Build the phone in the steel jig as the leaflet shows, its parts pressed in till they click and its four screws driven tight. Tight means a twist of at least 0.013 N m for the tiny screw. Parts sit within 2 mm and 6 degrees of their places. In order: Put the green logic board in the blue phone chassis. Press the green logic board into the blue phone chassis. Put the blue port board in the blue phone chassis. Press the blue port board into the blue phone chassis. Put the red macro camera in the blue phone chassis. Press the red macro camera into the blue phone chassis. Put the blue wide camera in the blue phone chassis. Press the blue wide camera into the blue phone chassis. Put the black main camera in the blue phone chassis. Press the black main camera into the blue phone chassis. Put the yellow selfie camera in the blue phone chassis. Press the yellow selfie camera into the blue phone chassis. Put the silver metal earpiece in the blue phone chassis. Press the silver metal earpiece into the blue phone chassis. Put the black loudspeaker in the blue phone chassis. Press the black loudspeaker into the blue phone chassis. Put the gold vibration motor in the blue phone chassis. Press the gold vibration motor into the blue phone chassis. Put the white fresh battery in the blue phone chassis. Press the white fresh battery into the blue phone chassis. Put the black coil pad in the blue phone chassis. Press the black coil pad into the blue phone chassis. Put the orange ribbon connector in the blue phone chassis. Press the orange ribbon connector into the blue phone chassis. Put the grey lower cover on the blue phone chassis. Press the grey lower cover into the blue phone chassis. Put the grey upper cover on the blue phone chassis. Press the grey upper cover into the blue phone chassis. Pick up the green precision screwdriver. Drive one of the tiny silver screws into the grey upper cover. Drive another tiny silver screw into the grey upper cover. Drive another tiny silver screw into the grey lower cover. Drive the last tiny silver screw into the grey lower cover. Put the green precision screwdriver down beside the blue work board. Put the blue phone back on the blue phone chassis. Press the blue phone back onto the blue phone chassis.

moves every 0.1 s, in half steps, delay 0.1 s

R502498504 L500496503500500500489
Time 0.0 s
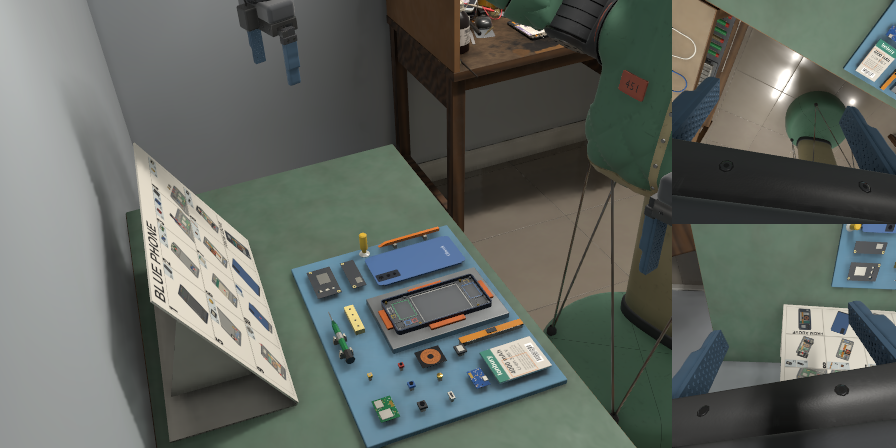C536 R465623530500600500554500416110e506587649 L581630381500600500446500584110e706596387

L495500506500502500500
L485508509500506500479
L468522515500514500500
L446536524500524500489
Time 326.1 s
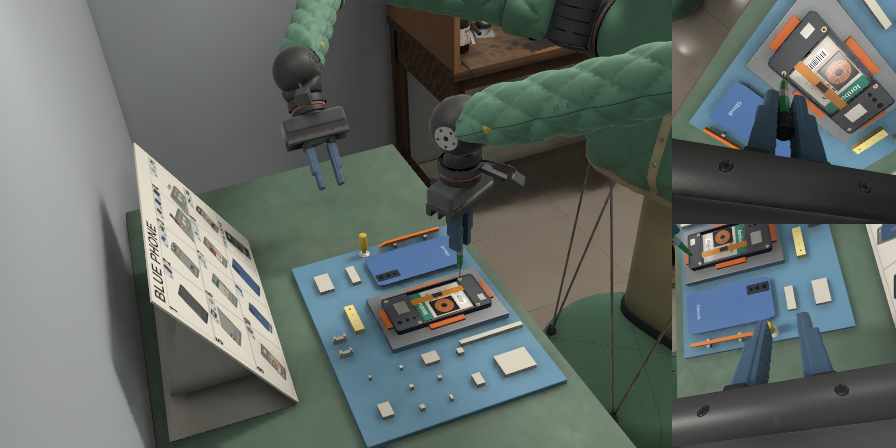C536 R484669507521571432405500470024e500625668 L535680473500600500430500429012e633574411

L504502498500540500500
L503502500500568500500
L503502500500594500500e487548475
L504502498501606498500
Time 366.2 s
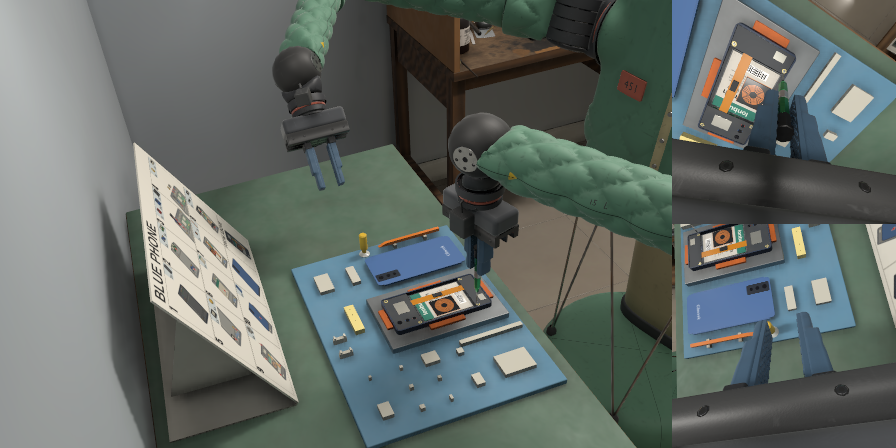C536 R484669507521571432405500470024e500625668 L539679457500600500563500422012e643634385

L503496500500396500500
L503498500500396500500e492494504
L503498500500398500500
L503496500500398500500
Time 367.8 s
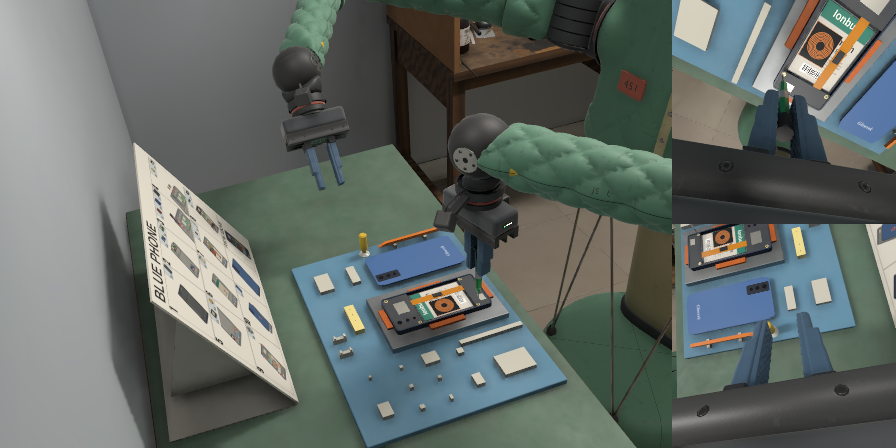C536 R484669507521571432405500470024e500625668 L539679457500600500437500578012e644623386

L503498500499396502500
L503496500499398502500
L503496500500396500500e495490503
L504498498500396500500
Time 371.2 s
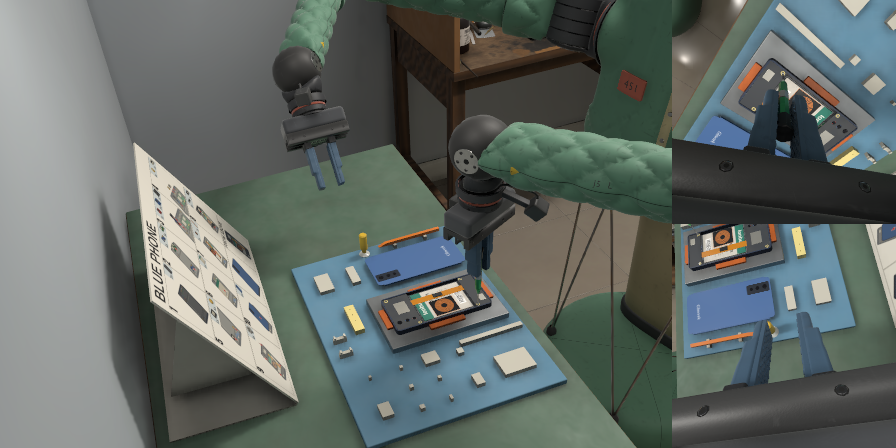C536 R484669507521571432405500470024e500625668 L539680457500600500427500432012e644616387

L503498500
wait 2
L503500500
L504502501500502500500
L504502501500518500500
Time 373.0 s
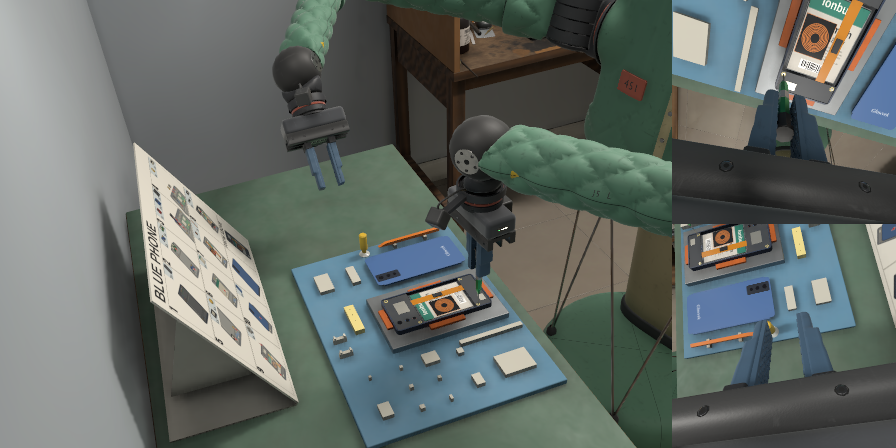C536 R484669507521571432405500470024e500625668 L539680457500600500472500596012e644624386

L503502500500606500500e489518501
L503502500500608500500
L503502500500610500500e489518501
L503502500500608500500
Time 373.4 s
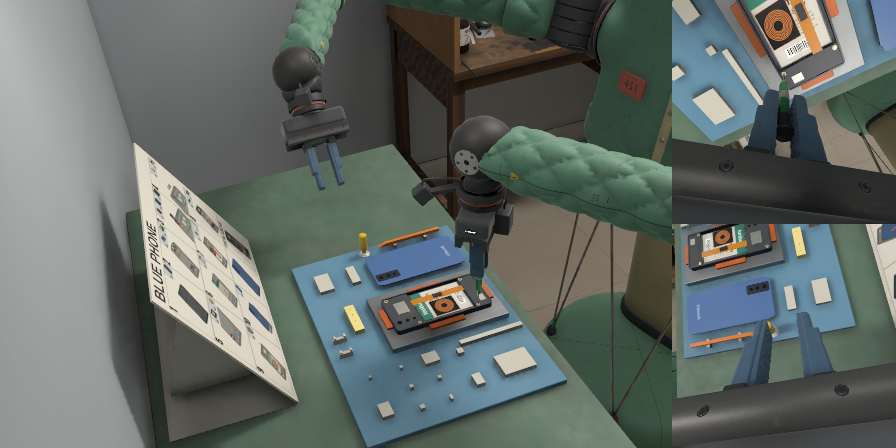C536 R484669507521571432405500470024e500625668 L539680457500600501551500586012e644627385

L503502500500606500500e489520501
L503502500499610502500
L503502500499608502500e492516501
L503502500500608500500
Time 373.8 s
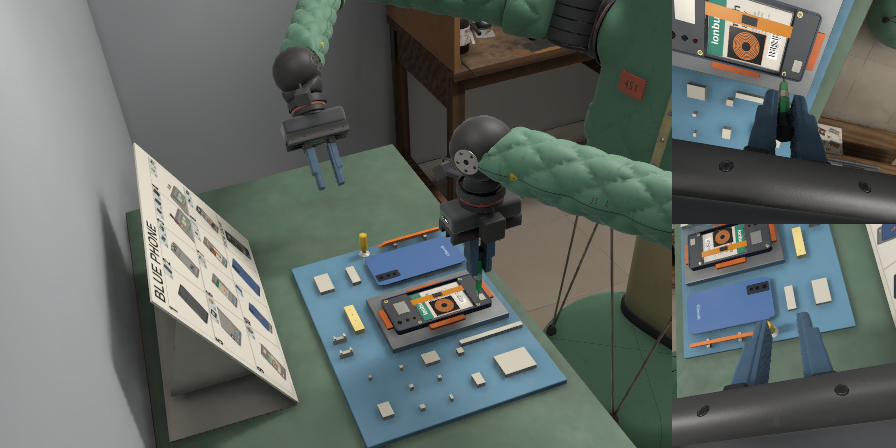C536 R484669507521571432405500470024e500625668 L539680457500600500597500522012e643630385

L503502500500608500500e492516501
L503502500500610500500
L503502500500608500500e492516501
L503502500500608500500
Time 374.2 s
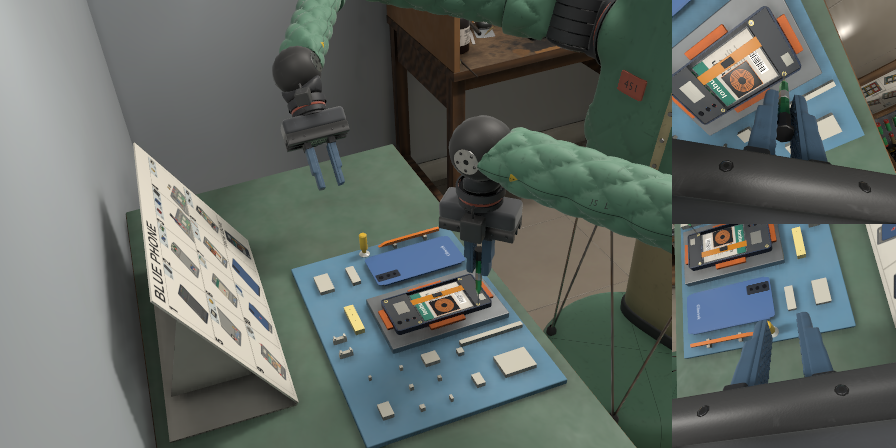C536 R484669507521571432405500470024e500625668 L539680457500600500583500445012e643632385

L504502501500608500500
L503502500500608500500e492516501
L503502500500608500500
L503502500500610500500e490512503
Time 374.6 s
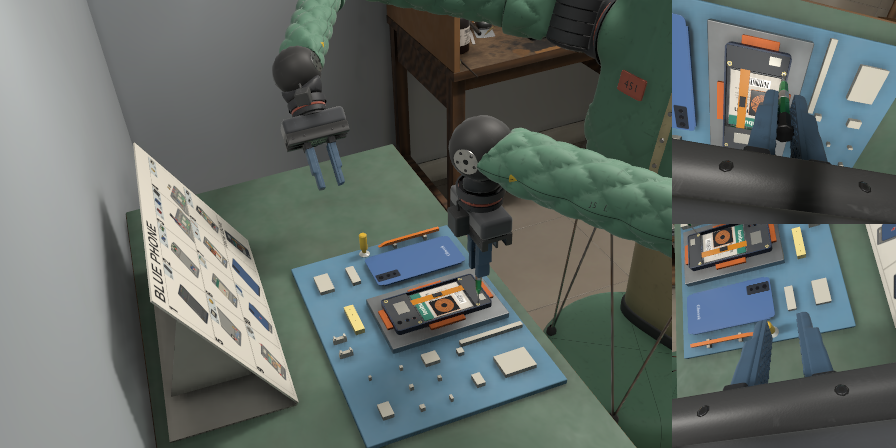C536 R484669507521571432405500470024e500625668 L539680457500600500518500402012e643635385

L503502500500602500500
L503502500500562500500
L503502500500522500500
hold
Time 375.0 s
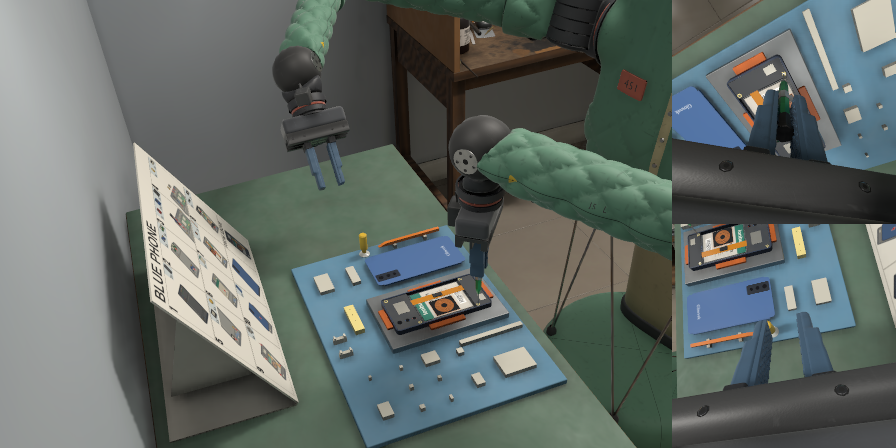C536 R484669507521571432405500470024e500625668 L539680457500600500460500408012e642636385

hold
L503496500
L503490500500498500500
L503490500500486500500
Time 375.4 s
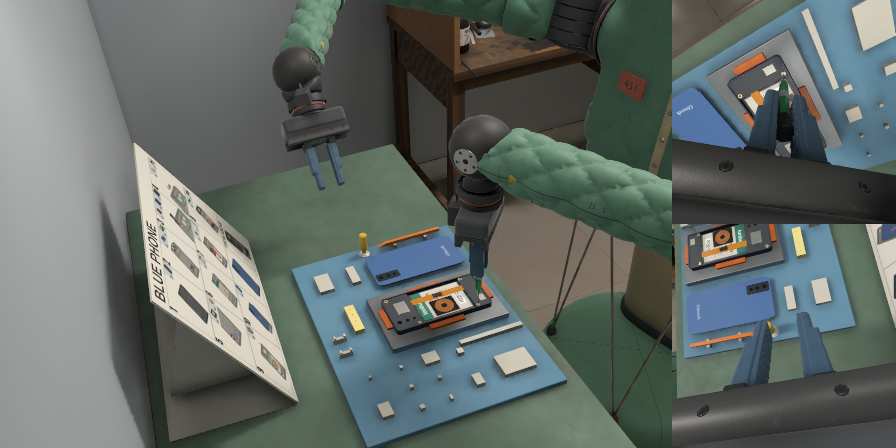C536 R484669507521571432405500470024e500625668 L539680457500600500460500408012e642636385

L503492500499466502500
L503492500499436502500e492494504
L503496500500410500500e496490502
L503498500500400500500
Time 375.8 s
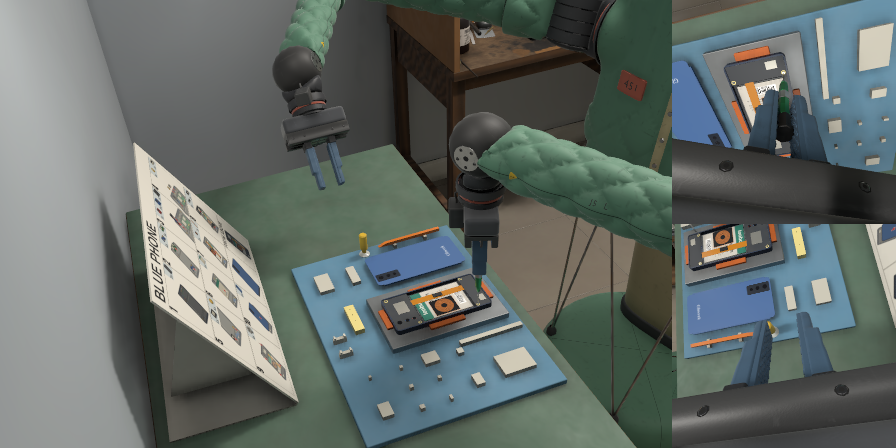C536 R484669507521571432405500470024e500625668 L539679457500600500495500400012e642635385

L503500500500400500500
L503498500500398500500e492494504
L503496500500398500500
L504496501500400500500
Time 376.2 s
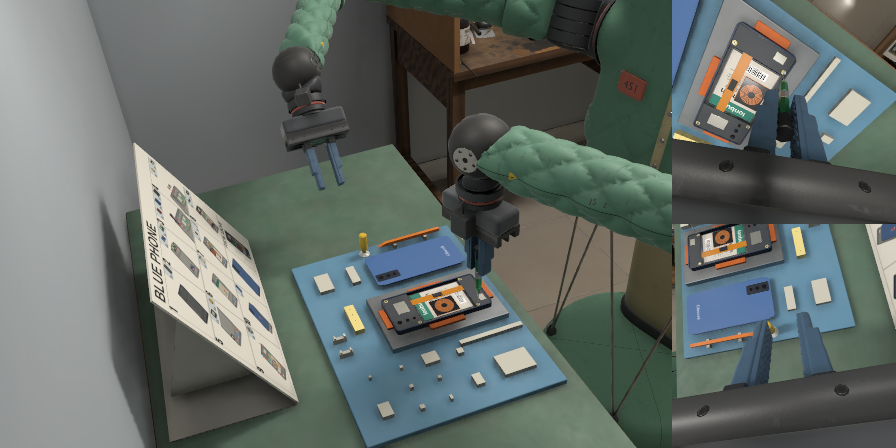C536 R484669507521571432405500470024e500625668 L539679457500600500567500425012e643633385

L504498501500398500500e492496504
L503498500500396500500
L503498500500396500500e496492502
L503498500500396500500
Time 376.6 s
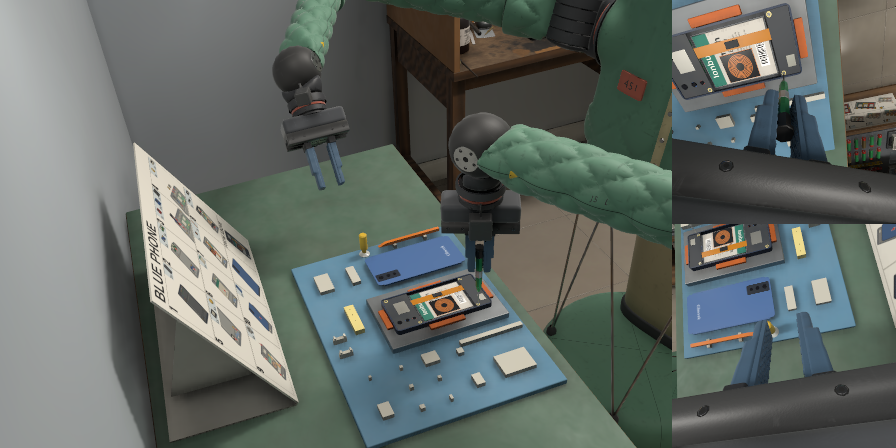C536 R484669507521571432405500470024e500625668 L540680457501600500600499494012e643631385

L503496500500398500500
L503498500500398500500e495490503
L501498498500398500500
L503496500500398500500
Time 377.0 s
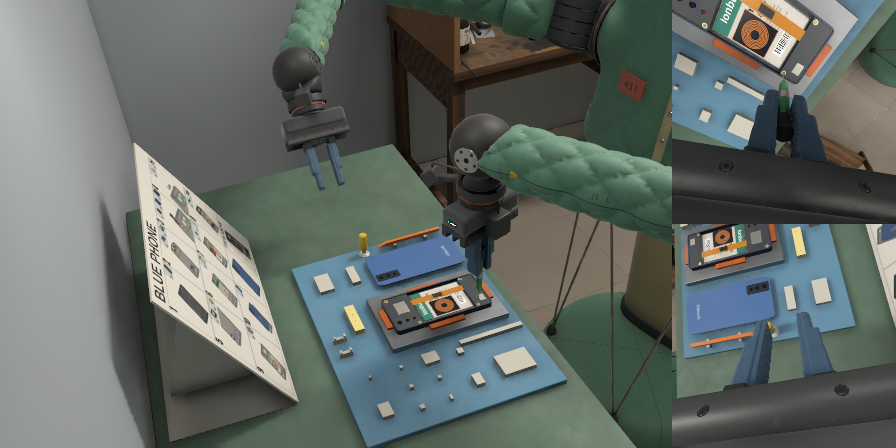C536 R484669507521571432405500470024e500625668 L539680457500600500575500566012e644628385

L503496500500396500500e492494504
L503496500500396500500
L503496500500396500500e491490505
L503498500500398500500
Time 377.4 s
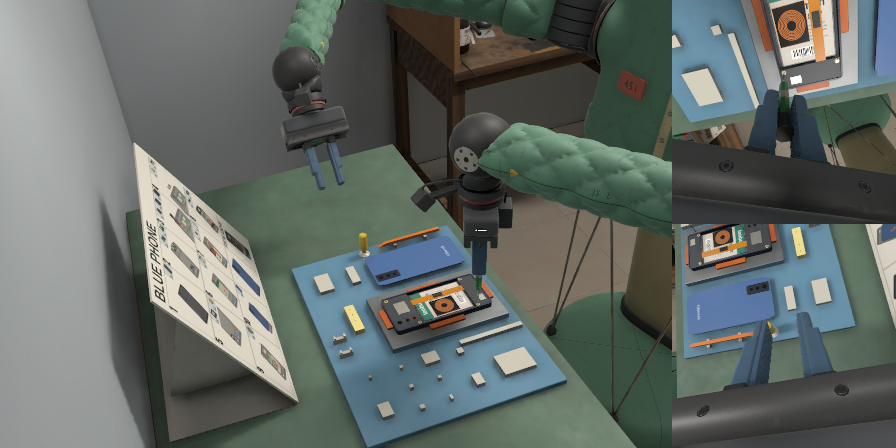C536 R484669507521571432405500470024e500625668 L539679457500600500506500600012e644625385

L503498500500398500500
L503498500500398500500e495490503
L503496500500396500500
L503496500500396500500
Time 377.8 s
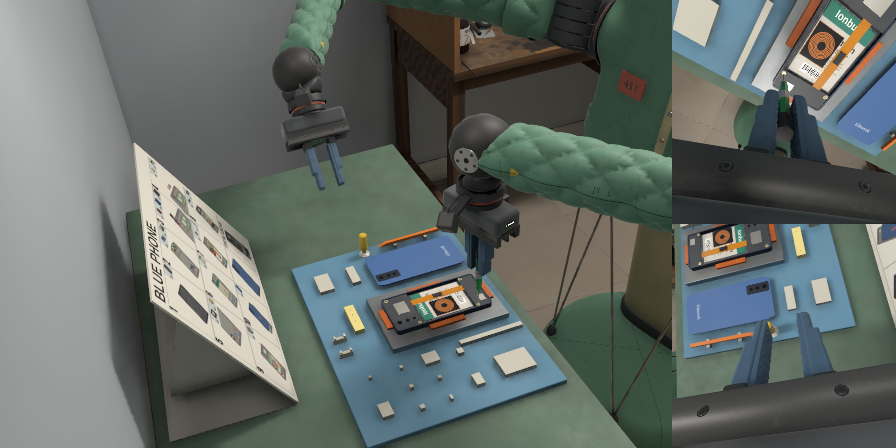C536 R484669507521571432405500470024e500625668 L539680457500600500434500575012e644622386

L503496500499398502500e495490503
L503496500499396502500
L503498500500398500500e489488507
L503498500500396500500
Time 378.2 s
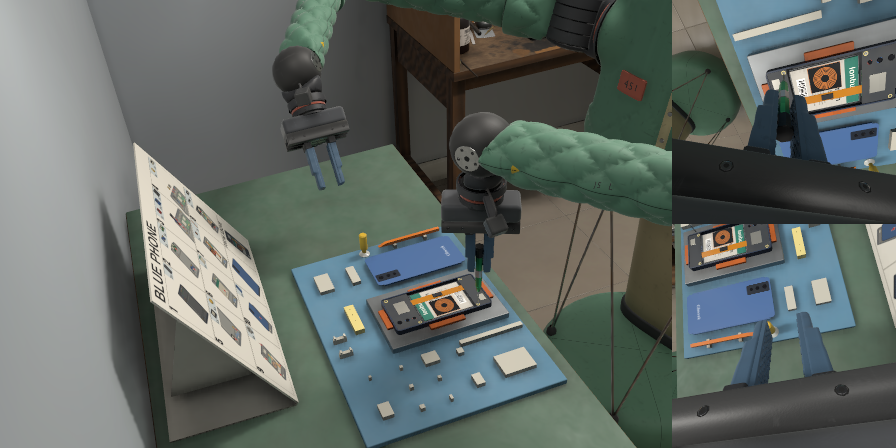C536 R484669507521571432405500470024e500625668 L539679457500600500400500506012e644619386

L503496500500404500500e493488505
L503498500500436500500
L503496500500470500500
L504498498500486500500
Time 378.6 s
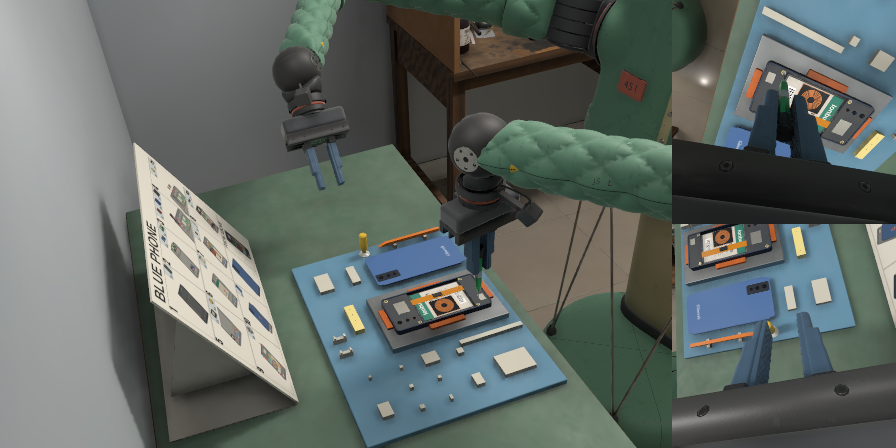C536 R484669507521571432405500470024e500625668 L539679457500600500413500450012e644615387

L504498498500490500500
L503498500500488500500
L503496500499488502500
L503496500499488502500
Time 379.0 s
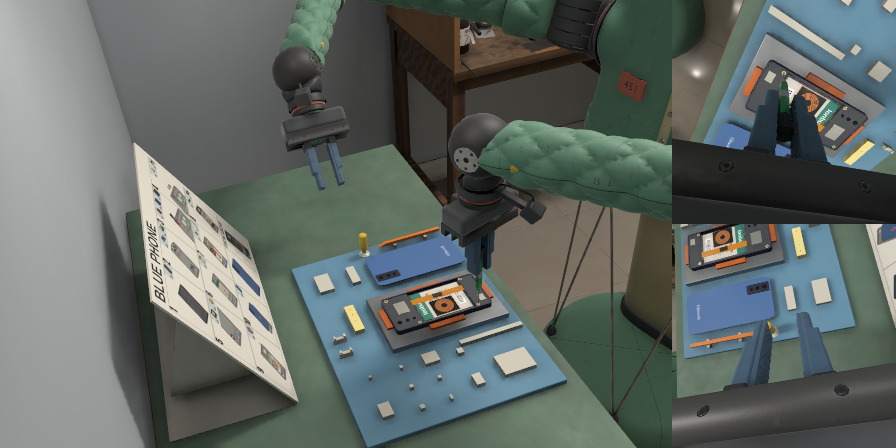C536 R484669507521571432405500470024e500625668 L539680457501600500418500442012e645615387

L503498500502490501500
L503498500502490501500
L503498500500488500500
L503496500500488500500
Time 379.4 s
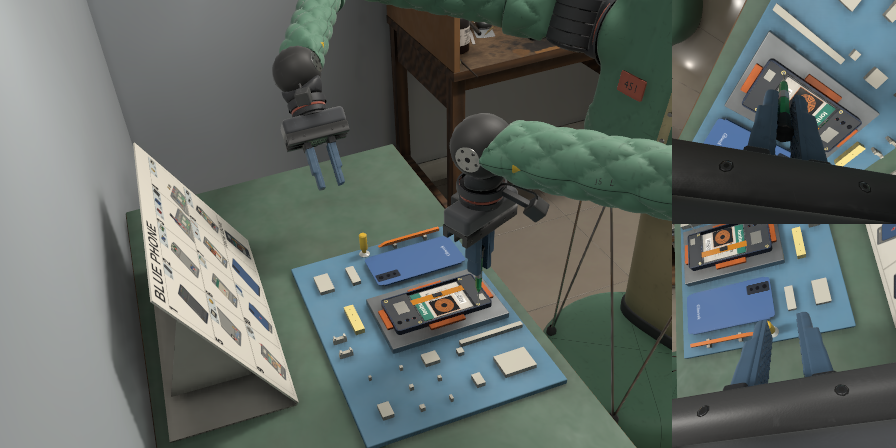C536 R484669507521571432405500470024e500625668 L540680457500600500423500436012e645615387

L502498501500490500500e489486507
L501498508500490500500e487436523
L502498507500490500500e489390540
L504494498500488500500e493376551
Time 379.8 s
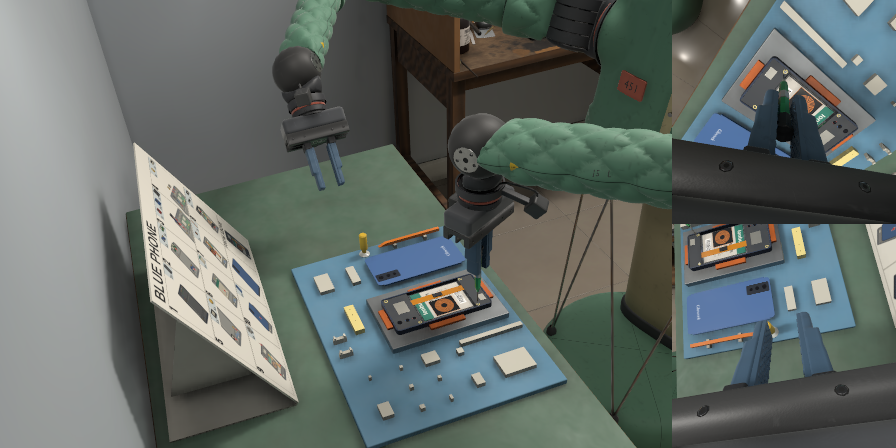C536 R484669507521571432405500470024e500625668 L539680458500600500429500430012e644608389

L504494498500488500500e491388554
L504496498500488500500e485404554
L502496494499490502500e486424547
L502494494499494502500e488462529
